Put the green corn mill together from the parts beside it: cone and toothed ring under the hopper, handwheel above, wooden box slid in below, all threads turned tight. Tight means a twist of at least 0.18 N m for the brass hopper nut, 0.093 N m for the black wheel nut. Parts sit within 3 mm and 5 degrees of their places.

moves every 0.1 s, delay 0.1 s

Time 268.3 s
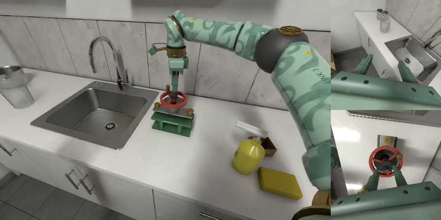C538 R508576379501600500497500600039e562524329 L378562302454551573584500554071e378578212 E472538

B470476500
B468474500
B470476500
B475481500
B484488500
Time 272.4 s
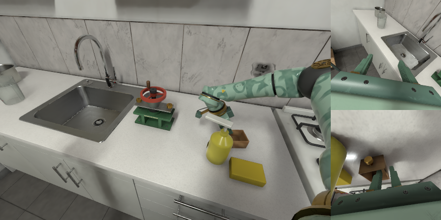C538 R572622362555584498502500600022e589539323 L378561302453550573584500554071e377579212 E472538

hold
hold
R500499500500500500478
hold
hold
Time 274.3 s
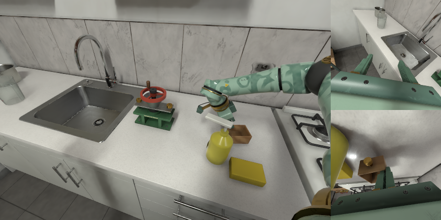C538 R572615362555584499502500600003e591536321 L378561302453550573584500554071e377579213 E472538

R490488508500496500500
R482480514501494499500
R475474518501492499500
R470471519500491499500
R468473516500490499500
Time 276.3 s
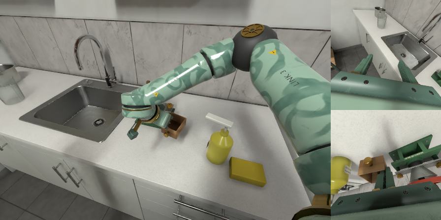C538 R494602351530579554413500549003e541524329 L378561302453550573584500554071e377578213 E472538

R475514501500492500500
R478513507500494500500
R480512510500496500500
R480512510500496500500
R480513510501496500500
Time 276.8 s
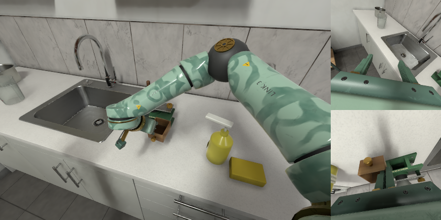C538 R481609355524579557408501539003e531531328 L378561302453550573584500554071e377578213 E472538

R480512511501496500500
R480512511500495500500
R480512510500496500500
R482511509501496500500
R487508507501497500500
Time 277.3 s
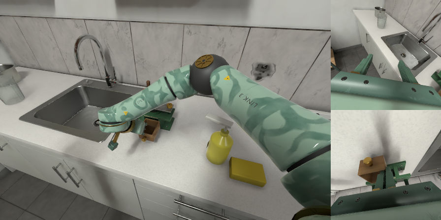C538 R471616360521578559405501532003e524537326 L378561302453550573584500554071e377578213 E472538

R492505504500498500500
R496502502
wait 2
R501499499
hold
R501499501
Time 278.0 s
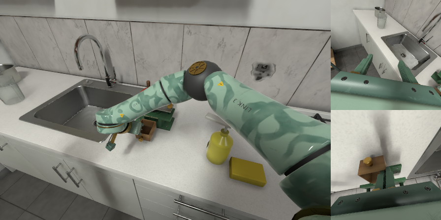C538 R468618362519578559405501530003e521540325 L378561302453550573584500554071e377578213 E472538

R501500503501501500500
R502500504
R502500504
R502500505
R502501504
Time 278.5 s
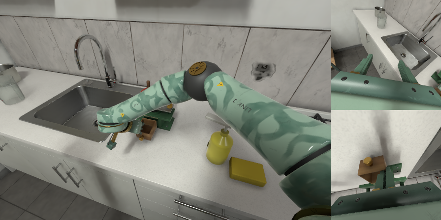C538 R468618364520578560405500531003e521541325 L378561302453550573584500554071e377578213 E472538

R502502504
R502502504
R502502504
R501502504
R501502504
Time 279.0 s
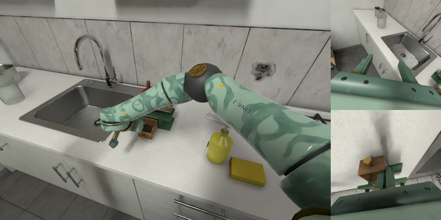C538 R469620366520578560405501531003e522542326 L378561302453550573584500554071e377578213 E472538

R502503503
R502502503
R502500504498500500500
R502498504497500500500
R502498504497500501500
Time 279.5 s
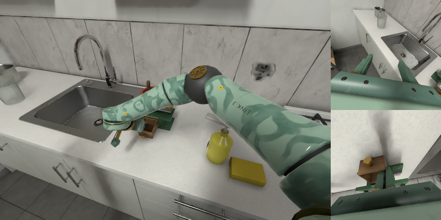C538 R470621368520579559405501531003e522543326 L378561302453550573584500554071e377578213 E472538

R501497504497500501500
R501497503497500501500
R502497503498500501500
R502497504498500501500
hold
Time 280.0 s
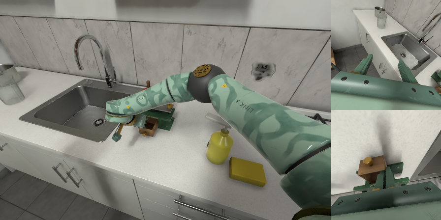C538 R471620371518582554405501531003e525543327 L378561302453550573584500554071e377578213 E472538

hold
hold
R501499502
R503499506
R504499510499500500500
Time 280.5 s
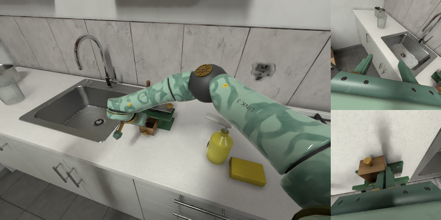C538 R471620373518583553405501531003e525543327 L378561302453550573584500554071e377578213 E472538

R504499512
R504500511
R504500509
R503499507
R501499504
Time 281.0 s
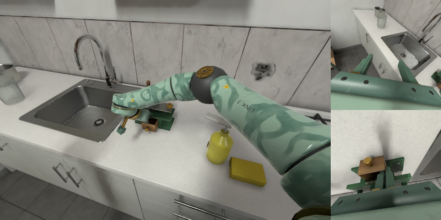C538 R473620378518583552405501530003e526544327 L378561302453550573584500554071e377578213 E472538

R500500501
R500500500
hold
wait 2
R501500499500500500510
hold
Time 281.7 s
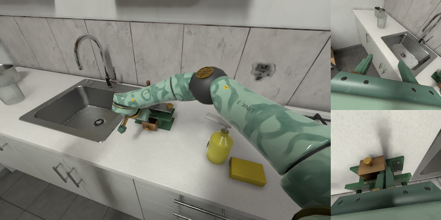C538 R473620379518583553405501530008e526544327 L378561302453550573584500554071e377578213 E472538

R500499500
R500499500
R500498499
R500495497
R499490494e503496501
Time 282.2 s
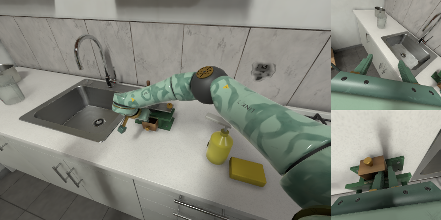C538 R473619379518583553405501530013e526544327 L378561302453550573584500554071e377578213 E472538

R498487490
R499487485500500500487
R501493478
R503501474
R506508474
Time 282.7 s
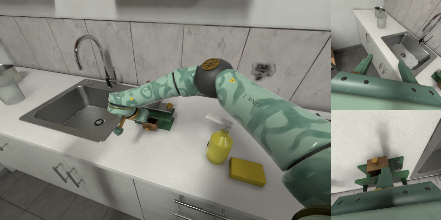C538 R473615369517583553405501530000e529540328 L378561302453550573584500554071e377579213 E472538

R507512477
R507516484
R506517492
R503514498
R502510500
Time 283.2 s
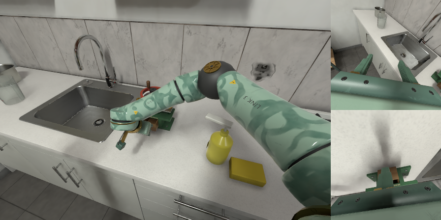C538 R476623362518583553405501530000e530543329 L378561302453550573584500554071e377578213 E472538

R501504500
hold
hold
R501500503
R502500507
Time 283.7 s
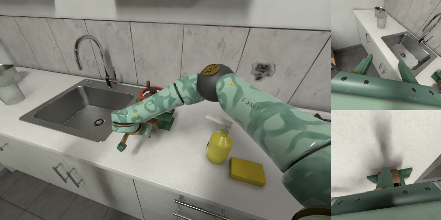C538 R476624362518583553405501530000e530543329 L378561302453550573584500554071e377578213 E472538

R504500510
R505499512
R505499513
R504499513
R504499511
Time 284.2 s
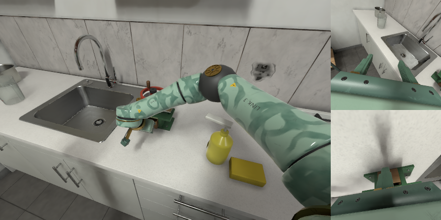C538 R479625369518583553405501530000e532544329 L378561302453550573584500554071e377578213 E472538

R503499507
R502499504
hold
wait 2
R500500500
R501500502
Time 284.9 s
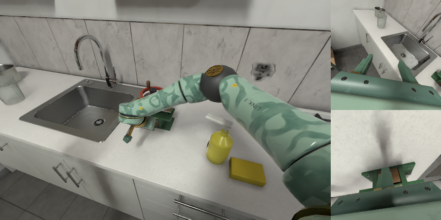C538 R479624371518583553405501530000e532544329 L378561302453550573584500554071e377578213 E472538

R501499503
R501499503
R501500503
R502500504
R501499500
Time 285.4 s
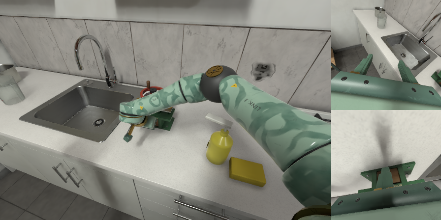C538 R479625372518583552405501530000e532545330 L378561302453550573584500554071e377579213 E472538

hold
hold
R500500500
hold
hold
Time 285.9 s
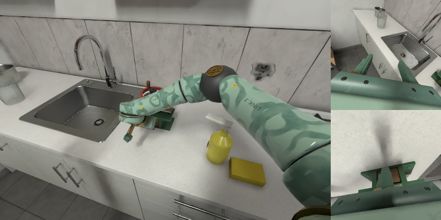C538 R479624372518583553405501530000e532545330 L378561302453550573584500554071e377579213 E472538

R500498495500500500540
R498496489500500500540
R496493482500501500540
R497489476500501500523
R504483472500503500500
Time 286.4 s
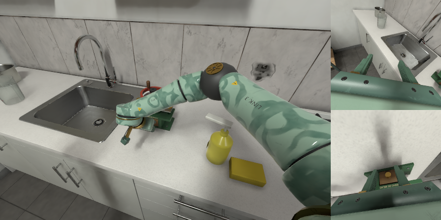C538 R478622365518583552405501531060e532541329 L378561302453550573584500554071e377578213 E472538

R512477472500505500500
R519472472499506500500
R524470472499507500500
R525470473500507500500
R523473475500507500500
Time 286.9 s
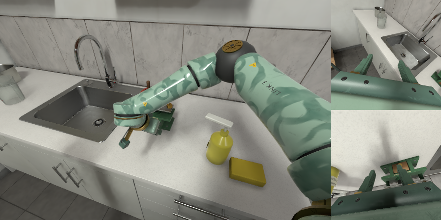C538 R487609351522583550408500540060e538531330 L378561302453550573584500554071e377579213 E472538

R518479481499506499500
R512486488499504499500
R506493494
hold
hold
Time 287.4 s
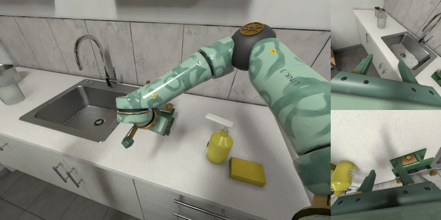C538 R494600344526584548411501547060e544523329 L378561302453550573584500554071e377579213 E472538

hold
hold
hold
hold
hold
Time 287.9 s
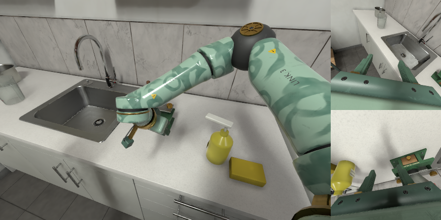C538 R494600344526584548412501547060e543523329 L378561302453550573584500554071e377578213 E472538

hold
hold
hold
hold
hold
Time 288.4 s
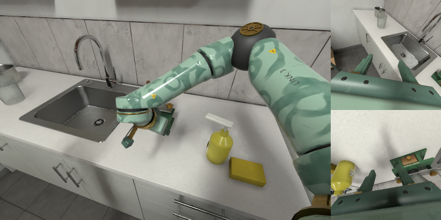C538 R494600344526584548412501547060e543523329 L378561302453550573584500554071e377578213 E472538

done
